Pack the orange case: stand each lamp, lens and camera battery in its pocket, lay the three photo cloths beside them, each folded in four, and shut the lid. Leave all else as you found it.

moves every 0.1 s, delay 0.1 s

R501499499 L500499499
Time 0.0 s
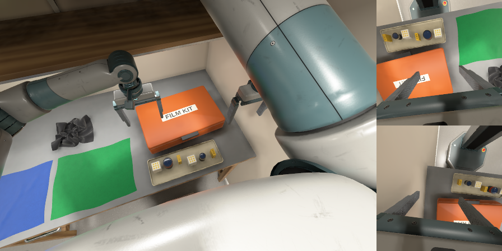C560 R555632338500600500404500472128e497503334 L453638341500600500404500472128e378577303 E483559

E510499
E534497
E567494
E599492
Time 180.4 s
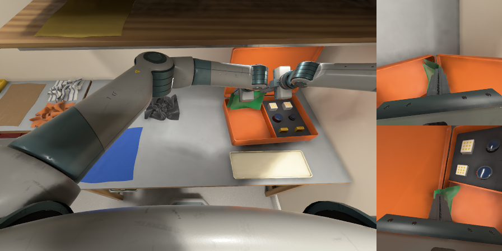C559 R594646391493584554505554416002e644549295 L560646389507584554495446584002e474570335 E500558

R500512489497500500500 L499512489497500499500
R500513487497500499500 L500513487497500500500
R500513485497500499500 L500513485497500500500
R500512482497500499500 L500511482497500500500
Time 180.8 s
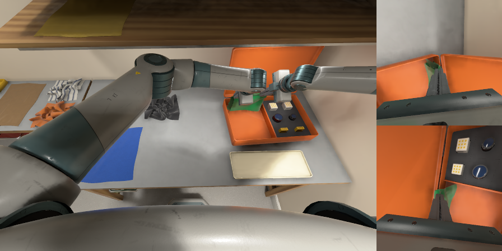C559 R594649389493585552505552415002e644550295 L560649387507585552495448585002e474572334 E500558

R501510480497500500500 L500510480497500500500
R501509479 L500509479
R501508478498500500500 L500508478498500500500
R501508478498500500500 L500508478498500500500
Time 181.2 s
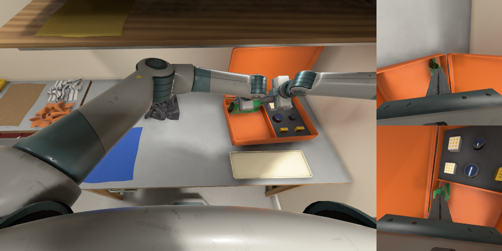C559 R594654382493587549505549413002e646551293 L561654380507587549495451587002e474575334 E500558

R500507478497500500500 L500508478497500500500
R500508478 L500508478
R500508478498500499500e503502495 L500508479498500500500
R501510479498500499500e503502495 L501509479498500500500
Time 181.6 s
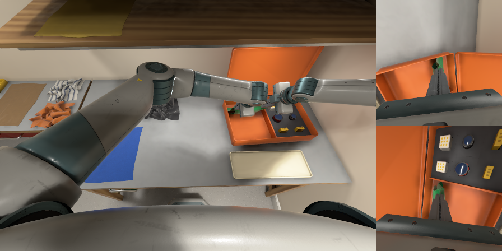C559 R595657375493588546505546412002e648553290 L561657373507588547495454588002e474577333 E500558

R501510480e502503496 L501510480
R500512480498500500500 L501512480
R500512481 L500513480499500499500
R500513481 L500513481
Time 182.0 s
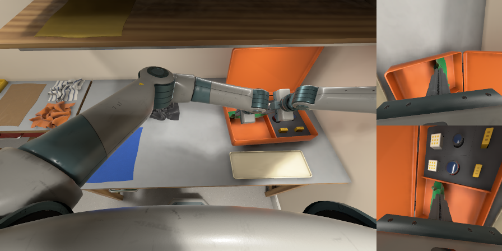C559 R595661368494589544505545411002e649554288 L562662366507589545495455589002e474580332 E500558

R500513481499500500500 L500512481498500500500
R500513480 L500513481e505508495
R501512481499500500500 L500512481e505508495
R501512482 L500512482499500500500e504507496
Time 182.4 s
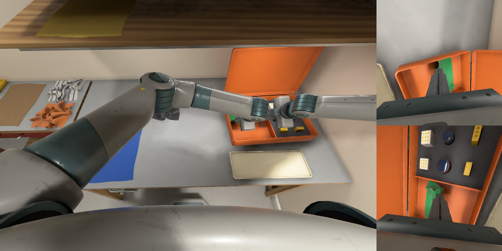C559 R595666362494590543505543410002e650556285 L562666360507590543495457590002e474584331 E500558

R500511483499500500500 L500511483
R500511484 L500511484
R500510485 L500510485
R500509486 L500510485
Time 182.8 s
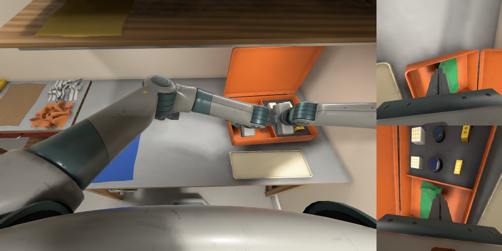C559 R596670356494590542505542410002e651559282 L562670354507590543495458590002e475586329 E500558

R500509485 L500509485
R500508486 L500509486
R500508486 L500508487
R500507488 L500508488
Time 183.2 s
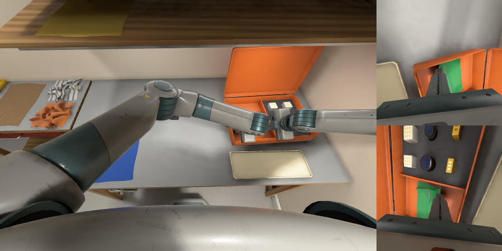C559 R596674352494591542505542410002e652561280 L562674350507590543495458590002e476589328 E500558

R500506491 L499506490
R500504494 L499504493
hold
R500500498
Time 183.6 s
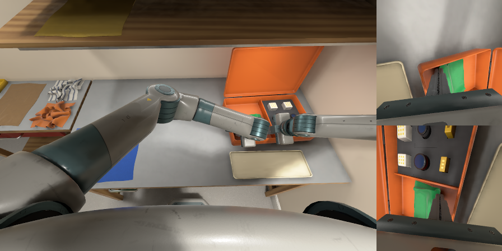C559 R596676349494591542505542410002e652562279 L563677347507590543495457590002e476591327 E500558

hold
hold
hold
R499499499500500499516 L499500498500500500515
hold
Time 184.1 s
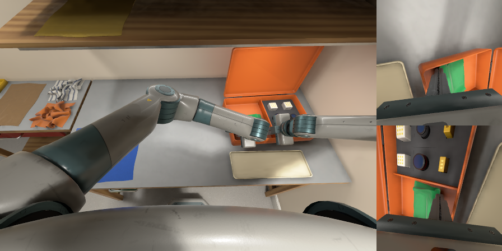C559 R596677348494591542505542410005e652562279 L563677346507590543495457590004e476591327 E500558

L499499499
hold
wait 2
R499497498 L499497499
R499495497 L499496497
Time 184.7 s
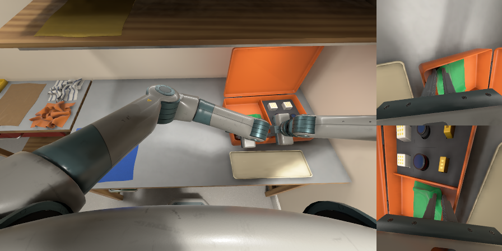C559 R596677348494591542505542410018e652562279 L563677346507590543495457590017e476591327 E500558

R500492495 L499492495
R500489493 L498490493
R500486492 L498486492
R499484492 L498484492
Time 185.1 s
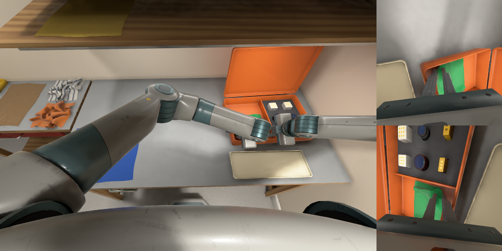C559 R596674347494591542505542410018e653561277 L562675345507590543495457590017e476590327 E500558

R499480493e505489492 L498480493
R498477494e506487491 L497476495
R498472496e505485492 L497472496
R497470496 L496470497
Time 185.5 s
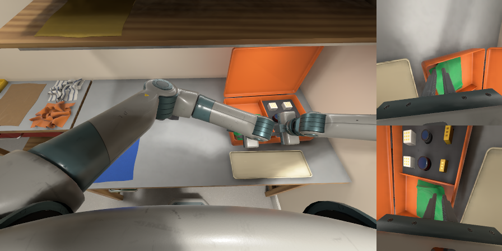C559 R596668345494591542505542410018e655558274 L562668343508590543495457590017e475588329 E500558

R497470497 L496470497
R497472498 L497472497e499483507
R497477499 L498477498
R498484499 L498484499
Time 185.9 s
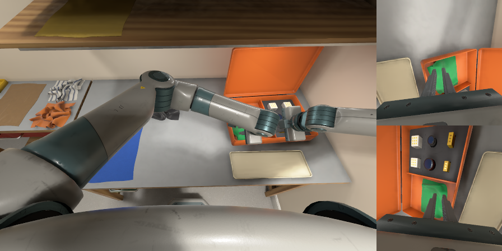C559 R596658344494591542505542410018e657554271 L561658342508590543495457590017e474582331 E500558

R498491499 L499491499
hold
R499498499 L499498499
hold
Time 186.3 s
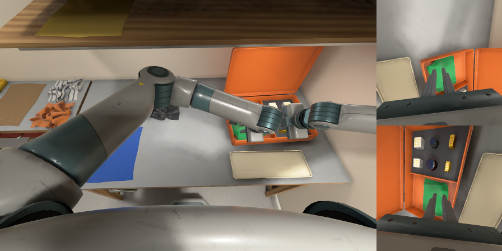C559 R595655344494591542505542410018e657553269 L561655342507590543495457590017e474580332 E500558

hold
B500503500
B500510500
B500521500
B500533500
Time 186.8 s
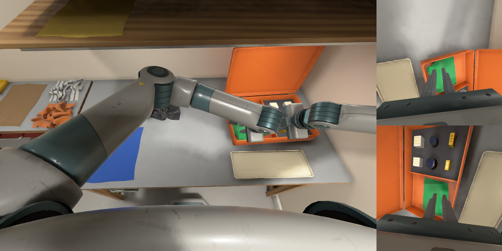C559 R595655344494591542505542410018e656553269 L560655342507590543495457590017e473579333 E500558

B500543501
B500551501
B500557500
B500562500
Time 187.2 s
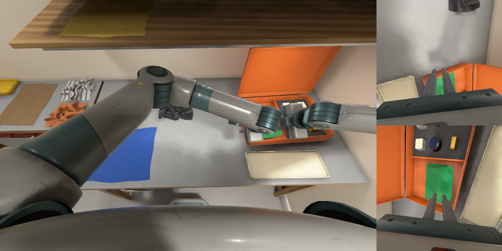C559 R595655344494591542505542410018e656553270 L560655342507590543495457590017e473579333 E500558

B500564501
B500565501
B500564501
B500561500
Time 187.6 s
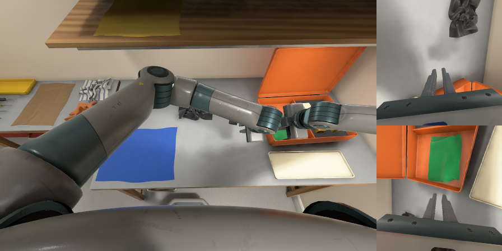C559 R595655344494591542505542410018e661553269 L561655342507590543495457590017e478579332 E500558

B500555500
B500548501
B500539501
B500529500
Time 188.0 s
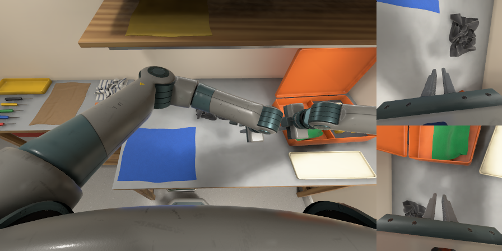C559 R596655344494591542505542410018e660553269 L562655342508590543495457590017e478580332 E500558

B500519500
hold
hold
hold
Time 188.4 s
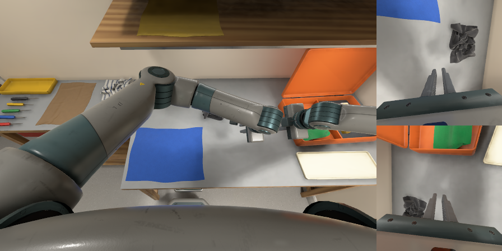C559 R597655344495591542505542409018e659553269 L562655342508590543495457590017e476580332 E500558

hold
hold
hold
hold
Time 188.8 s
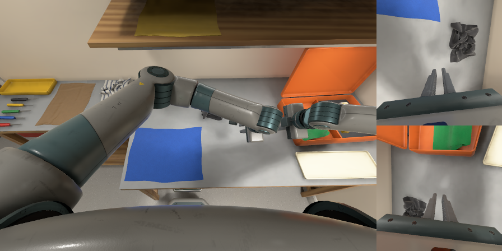C559 R595655344494591542505542410018e657553269 L561655342507590543495457590017e474579332 E500558

hold
hold
hold
hold
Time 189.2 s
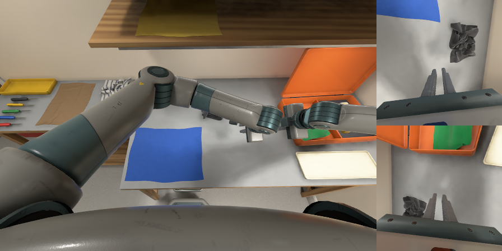C559 R595655344494591542505542410018e657553269 L561655342507590543495457590017e474579332 E500558

hold
R497499499499502500500 L495499497499498499500
R494499499497504501505 L491499495497496499505
R489500499495509502500 L483499491495492498500
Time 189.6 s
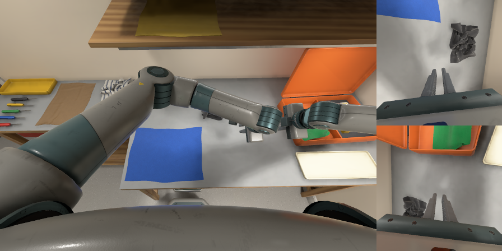C559 R595655344495591541504542409018e657553269 L560655342507590542494458591019e474580333 E500558

R484500500493512502504 L475499488493489497504
R480501500490516503500 L468500485491486496500
R477500500489518503504 L465500483489484496504
R476500500488519503500 L464500481488483496500
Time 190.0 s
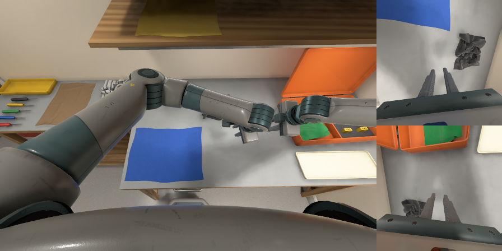C559 R590656345497594534489533406031e654553277 L552655338506594535480467592030e467582334 E500558

R475500500488519504504 L464499481488483496504
R475501499488519504500 L464499481488483496500e465513502
R475501499488519504504 L464500480488483496504
R475501499488519503500e479500532 L464500481488483496500
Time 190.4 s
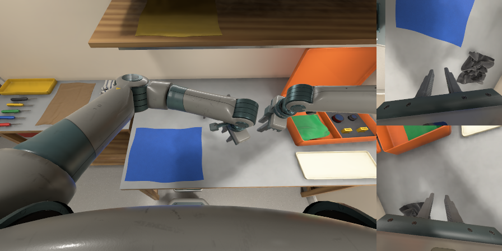C559 R582656345498598520466519408039e648553289 L540655332505597522460481590038e455588335 E500558

R473500500488519503503e479499531 L463500480488483496503
R470500501489519503500e477501531 L463500480489482497500
R465501501491519503500e475504531 L463501480490482497500
R457502502494519502500 L463502479493482499500
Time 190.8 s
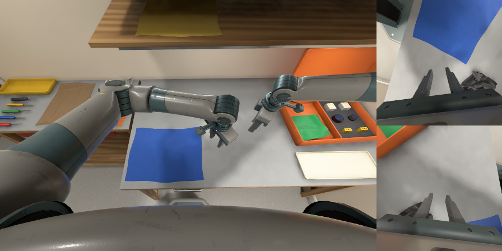C559 R573657345497600507445504417042e642554299 L528656325506599510441496581041e442593334 E500558

R450503503496520501500 L463503479495482500500
R444503504498519500500 L463505477496482501500
R441504505498519499500 L463505478497482501500
R440504505499519499500e452512538 L462506477498482501500
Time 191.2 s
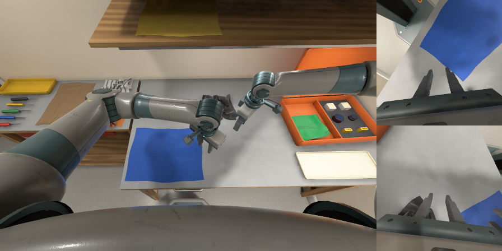C559 R556658347497600503427500432042e631557311 L515657318505600505425501566041e430598331 E500558

R439504505499519499500e449513536 L462505477498482502500
R439503505499519500500e448512532 L462506477498482502500e470508490
R439504505499519500500 L463505477498482502500e470498495
R440504505499519499500 L463506477497482502500e469497494
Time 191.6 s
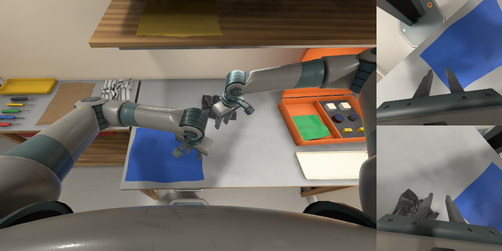C559 R536660350499600501413500450042e614561324 L502659311503600503413501549041e420604327 E500558

R440504505500519499500 L464505478497482501500e468502490
R441504504500518500500 L465506478497483501500e468508485
R442506503500517500500 L467506479498485501500
R444506502500515500500 L470507481499487501500
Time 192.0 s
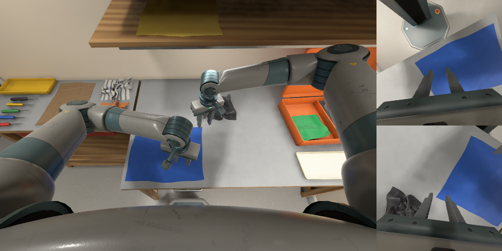C559 R516662352500600500404500471042e596565333 L490661304501600501404501529041e409604324 E500558

R446507501500513500500 L474508483499489501500
R448508499500512500500 L477509485500491501500
R448509499501511501500e450512506 L478509485500492501500
R449509499501510501500 L479509485500492500500
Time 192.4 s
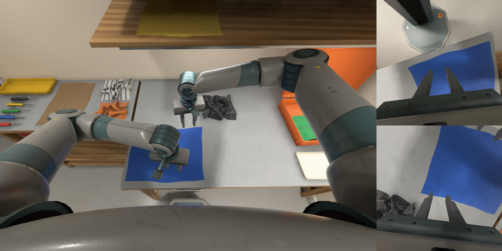C559 R497664353501600499401501487042e578571338 L481664299500600500401500516041e400608318 E500558

R451510499501510500500 L479510485500493500500
R454510499500510500500 L481511487500493500500
R459512500501509500500 L483512488500494500500
R470515500501506501500 L488515491500495500500
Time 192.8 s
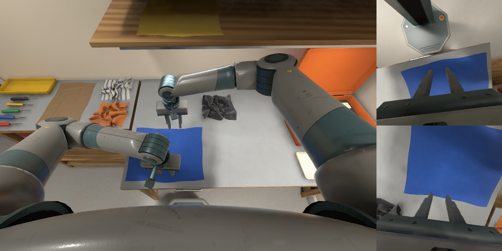C559 R480668353501600499400501499042e561575339 L474668294500600500400500507041e393610312 E500558

R481518499501504501500 L492518494
R491519499 L497520496
R497519499 L499520498
R500515500 L500516499e498502496
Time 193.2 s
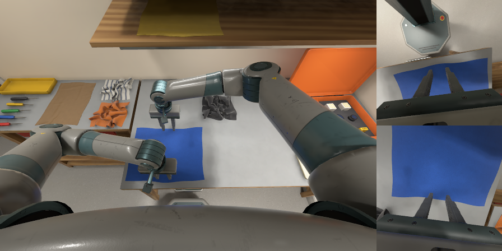C559 R473675354501600500400501504042e553580337 L471675293500600500400500504041e388612307 E500558

R501511499 L501511500
L501505499
hold
hold
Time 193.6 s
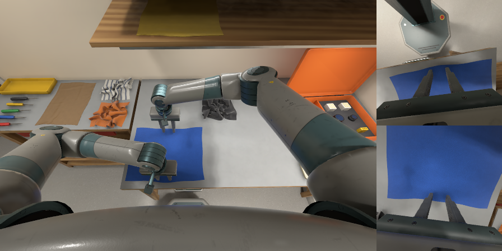C559 R473678354500600500400500504042e552583336 L471678293500600500400500504041e388613306 E500558

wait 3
R502500500 L503500500
R503500500
L503500499
R502499499 L502499499
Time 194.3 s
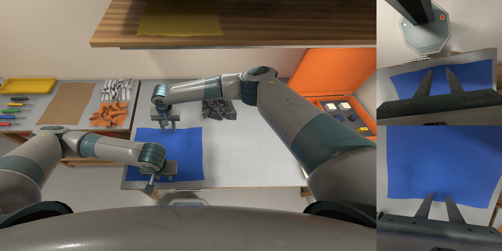C559 R474679354500600500400500504042e552583336 L471678293500600500400500504041e388614306 E500558

hold
hold
L501500499
R501501499 L500501499
R501503499 L500504499
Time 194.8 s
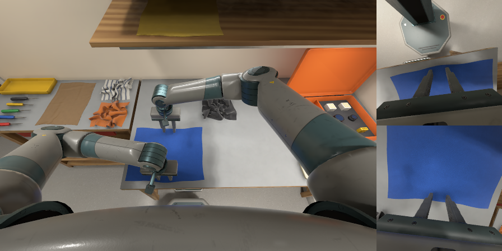C559 R474679354500600500400500504042e552583336 L472678293500600500400500504041e388614306 E500558

R501505499 L500505499500499501500
R501505499e497501499 L501506499
R501505499 L501506499
R501504499 L501505499
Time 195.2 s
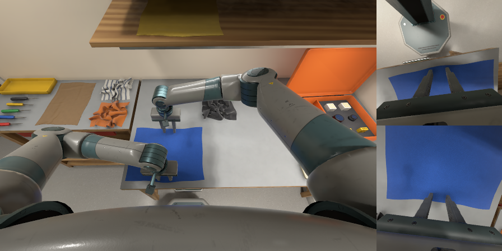C559 R474680354500600500400500504042e552584336 L471680293500600500400500503041e388614305 E500558

L500503499
R500501499
L500501499
hold
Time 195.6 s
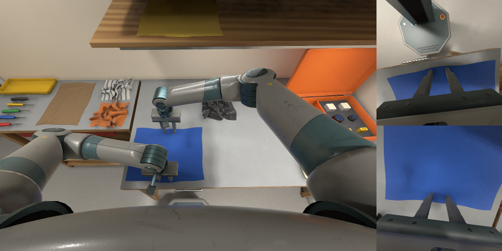C559 R474682354500600500400500504042e551585336 L471682293500600500400500503041e388615305 E500558

hold
R501500499500500500493 L500501499500500500493
hold
hold
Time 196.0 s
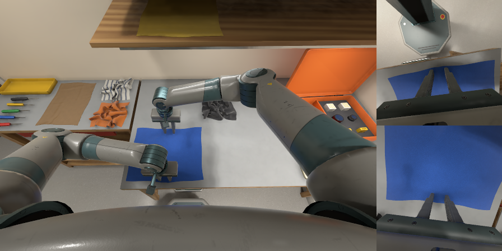C559 R474682354500600500400500504035e551585336 L471682293500600500400500503035e388615305 E500558

R501500499
R501500499500500500496 L501501499500500501496
hold
hold
hold
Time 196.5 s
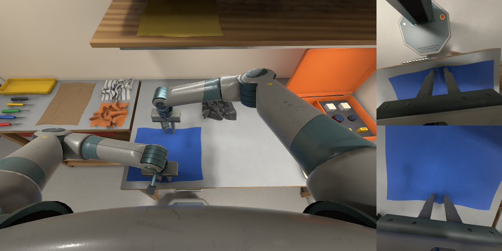C559 R474682354500600500400500504031e551585336 L471682293500600500400500503031e388615305 E500558

R501500499500500500494 L500501499500500500495
hold
R501500499500500500496 L500501499500500500494
hold
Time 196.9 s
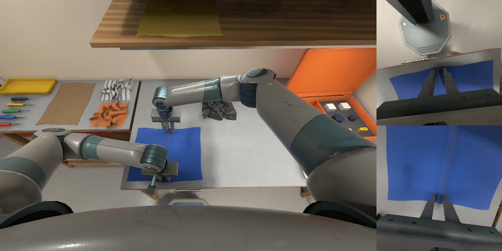C559 R474682354500600500400500504025e551585336 L472682293500600500400500503026e388615305 E500558

R501500499500500500494 L500501499500500500495
hold
R501500499500500500495 L500501499500500501495
hold
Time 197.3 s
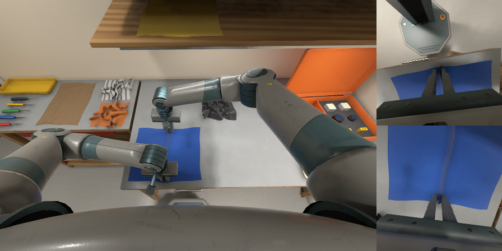C559 R474682354500600500400500504016e551585336 L471682293500600500400500503015e388615305 E500558

hold
hold
R502500499500500500497 L501501499500500500497
L501501499500500500504
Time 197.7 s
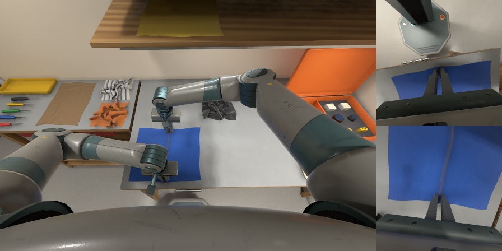C559 R474682354500600500400500504011e551585336 L471682293500600500400500504011e388615305 E500558

R501500499500500500495 L500501499500500500490
hold
hold
hold
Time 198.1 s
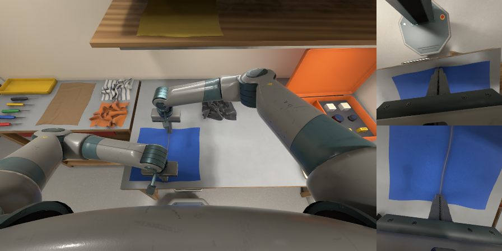C559 R474682354500600500400500504002e551585336 L471682293500600500400500504002e388615305 E500558

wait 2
R502498499 L501499499
R503495499 L502496499
R505491500 L504491500
R506486500 L506486500
R508481500 L508482499
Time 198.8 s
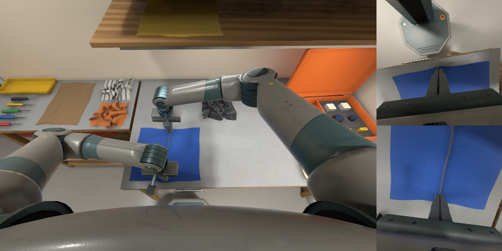C559 R474681354500600500400500504002e552584336 L472681293500600500400500504002e389615305 E500558

R509479500 L509480499
R510477499 L511478498
R512477499501500500500 L513476499e517495516
R515474499502500500500 L515474499e521494519
